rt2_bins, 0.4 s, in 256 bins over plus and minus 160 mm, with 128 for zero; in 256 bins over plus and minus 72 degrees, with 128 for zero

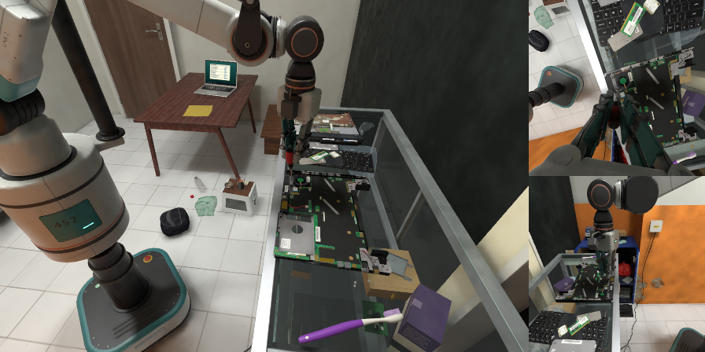R 532 541 1114, 0 0 -100, 97 25 0, 20. Camera 910 151 1462, -62 48 -63, 61 79 0

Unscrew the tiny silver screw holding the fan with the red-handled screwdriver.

0 129 128 128 128 128 97 255
